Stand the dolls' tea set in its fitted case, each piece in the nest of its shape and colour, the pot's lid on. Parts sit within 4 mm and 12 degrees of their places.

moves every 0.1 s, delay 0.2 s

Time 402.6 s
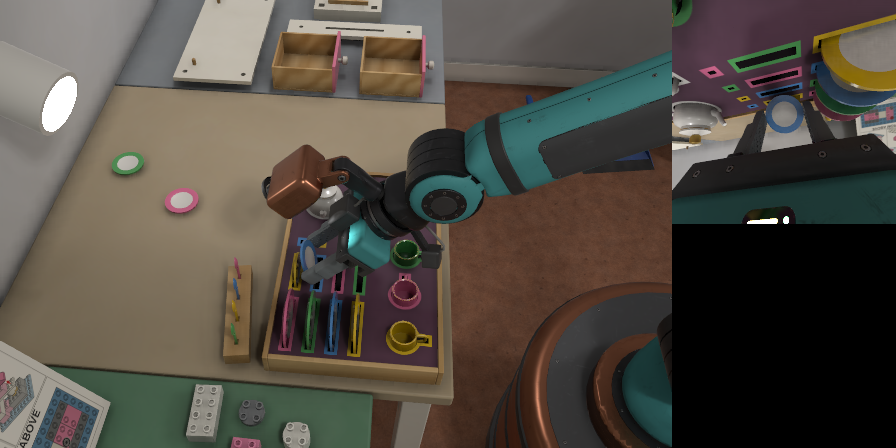C550 R491670373434574506491500400051

R508502499
R508501499
R509501499500500499500
R506504500499500492500
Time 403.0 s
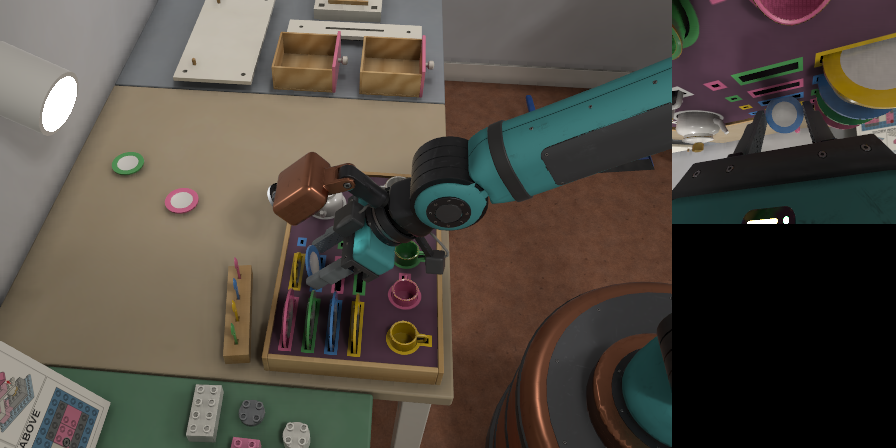C550 R493672373433574506491500400051

R504506500498500484500
R501506500497500474500
R500505500497500467500
R500504500497500462500
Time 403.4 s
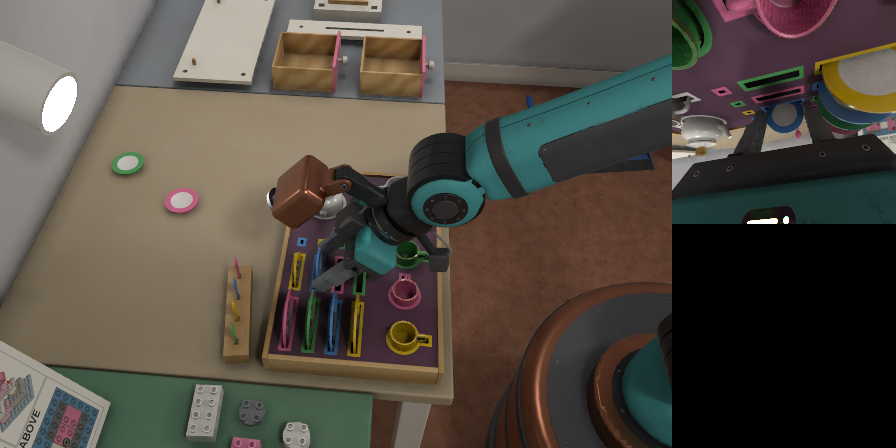C550 R495673373441581505491500400051

R501503500497500462500
R501502500497500472500
hold
hold
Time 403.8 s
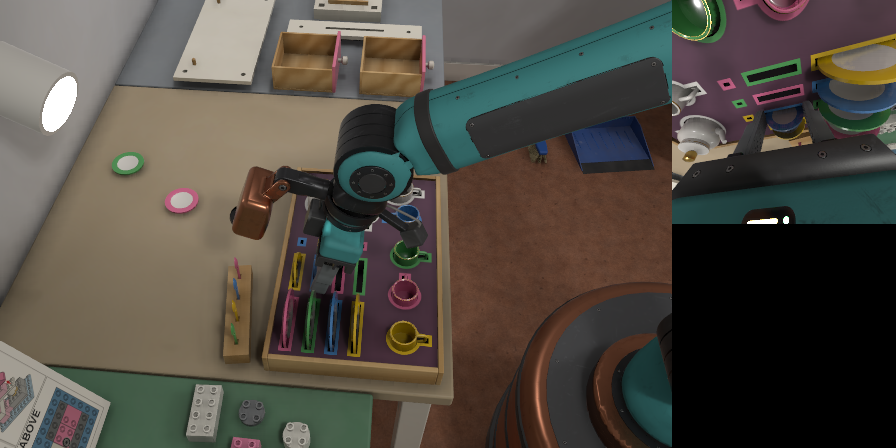C550 R495675373477597502491500400051

hold
hold
hold
R500500500500500500510
R500500500500500500507
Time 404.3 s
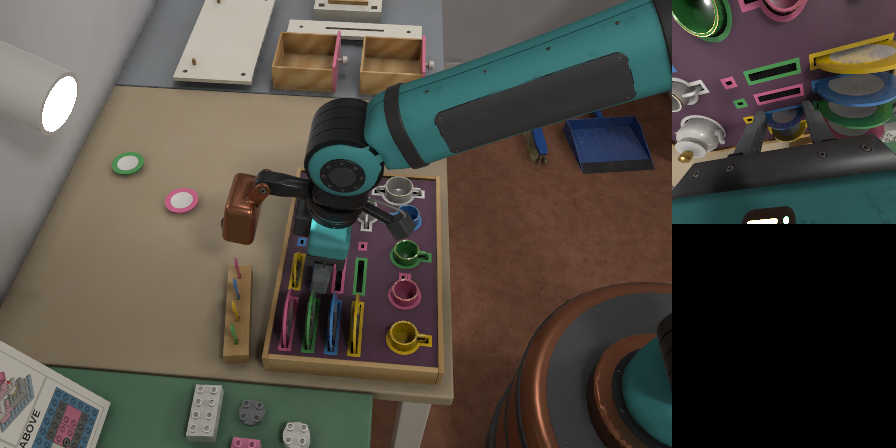C550 R495675373486599501491500400051

hold
hold
R500492501
R499481502500501500500
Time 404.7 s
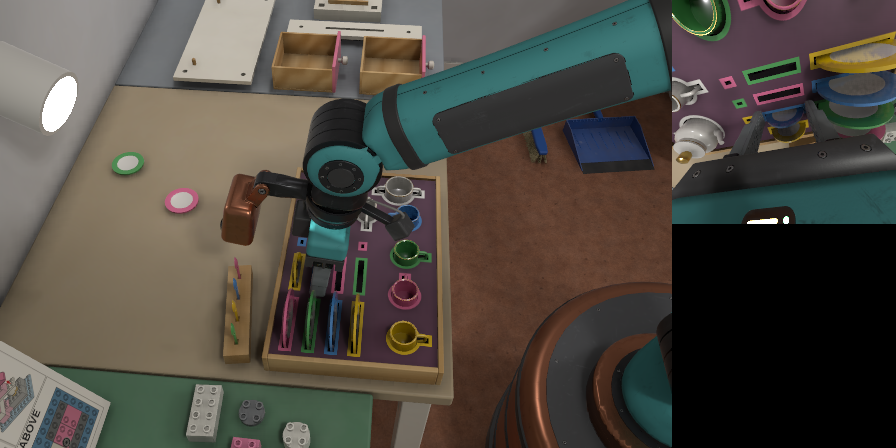C550 R494675373486599501491500400058

R490473508500506497500
R476472518499513492500
R462478528497520487503
R452485535496525484500
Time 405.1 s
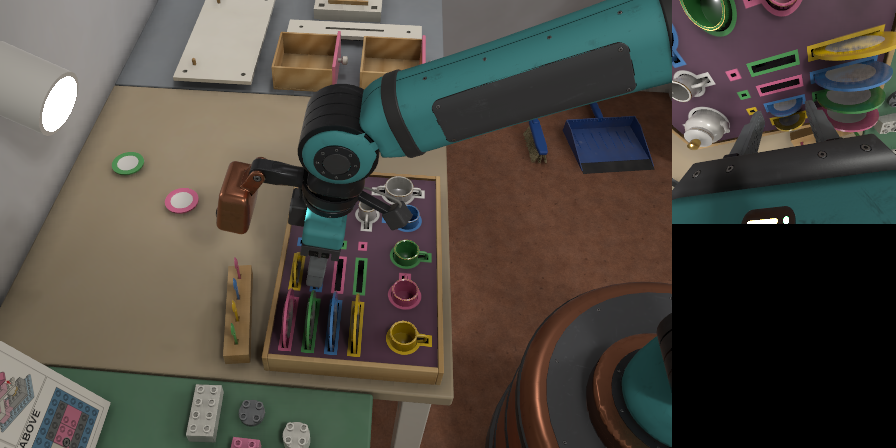C550 R493670374487599501488500401058

R448491538494527483500
R446495539493527483500
R446499539492527484503
R446502539491527484500
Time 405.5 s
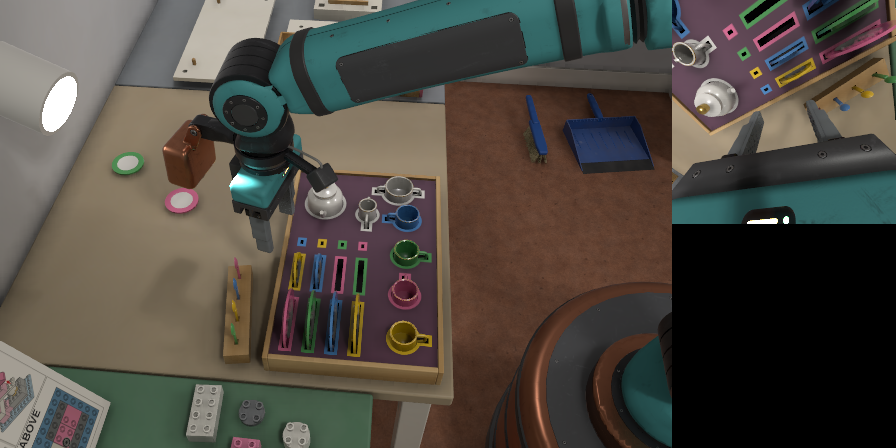C550 R475665387507600496458499409061

R446506539490527485500
R446509539489528486500
R447512538488528487500
R449516536487527489500
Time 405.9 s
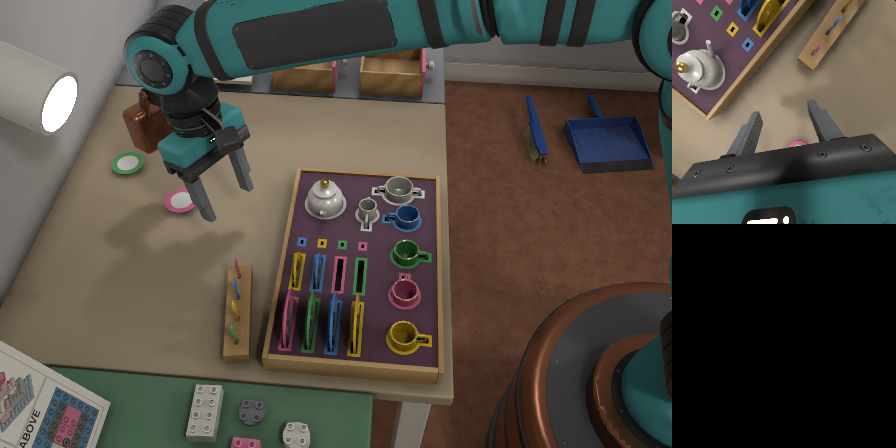C550 R460666397519597483435499424064

R456519531488523491500
R467522524490517494500
R479519514494511496500
R490512507
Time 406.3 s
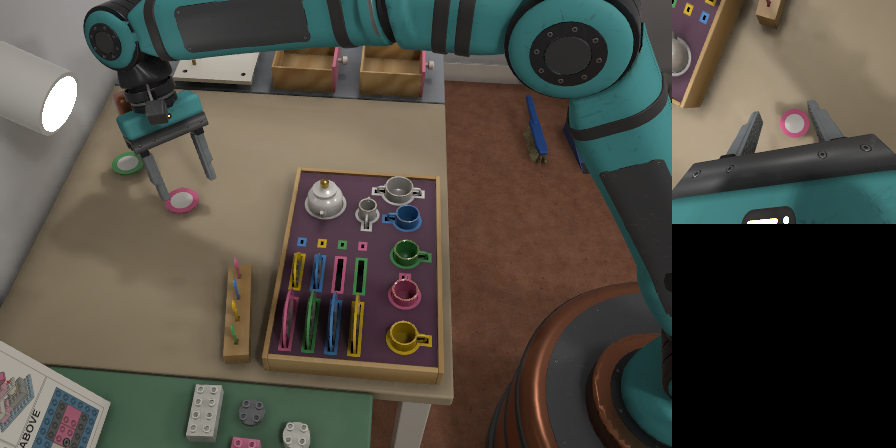C550 R444671409523590464416500445064

hold
hold
hold
hold
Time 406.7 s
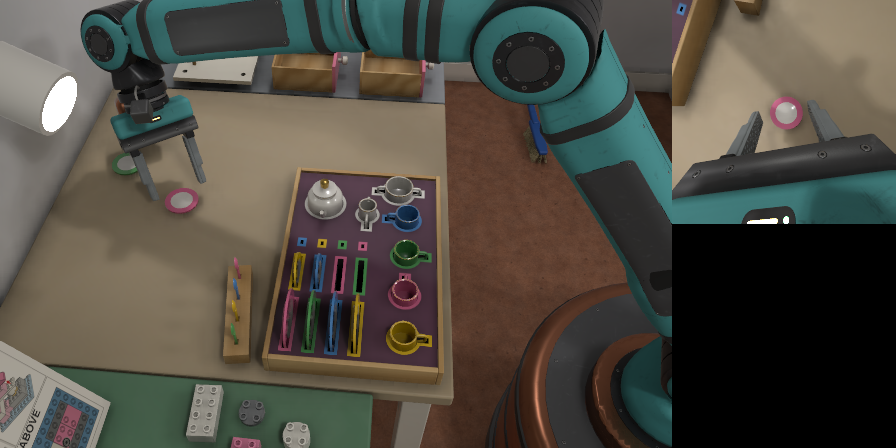C550 R440676412523588459413500451064

R501506499
R501512499
R501516499
R500515499
R500510499
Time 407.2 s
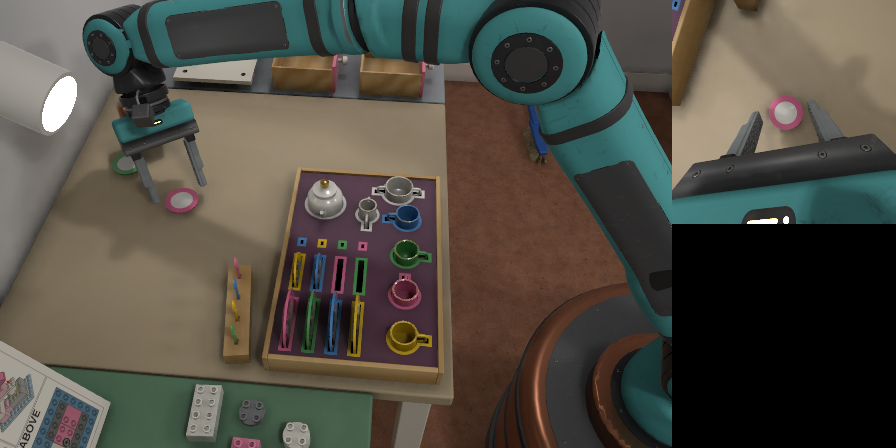C550 R440678412523588459413500451064

R500505499500500501494
R501502499
hold
R501499499500500500500
